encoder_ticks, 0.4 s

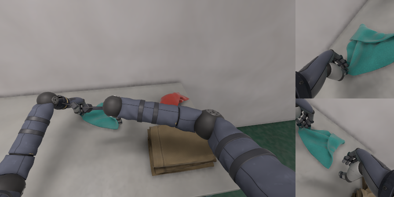R joints 70 -2 -82 84 31 -89 80, 543 132 892, 2 0 -100, 100 3 2, 30, tips 15 24 124, 21 69 126, 4 70 125, -12 70 122, -27 72 109. L joints 31 35 -9 81 45 -70 -13, 628 373 835, 3 -1 -100, -97 24 -3, 2, tips 14 -41 122, 21 -57 124, 4 -57 124, -12 -55 122, -28 -56 109. Torso joints 671. Base. Head 0 42. Camera 134 1 1390, 74 0 -67, 0 -100 0
2840,2023,1115,2999,2398,1032,2953,30,15,24,124,21,69,126,4,70,125,-12,70,122,-27,72,109,2396,2446,1950,2965,2558,1249,1905,2,14,-41,122,21,-57,124,4,-57,124,-12,-55,122,-28,-56,109,671,0,0,2048,2048,2525

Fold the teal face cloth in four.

2846,1958,1069,2908,2410,1106,2943,30,15,24,124,21,69,126,4,70,126,-13,70,122,-27,72,109,2420,2457,1944,2918,2646,1239,1772,0,16,-48,119,21,-52,123,4,-56,123,-12,-55,122,-28,-56,109,671,0,0,2048,2047,2525
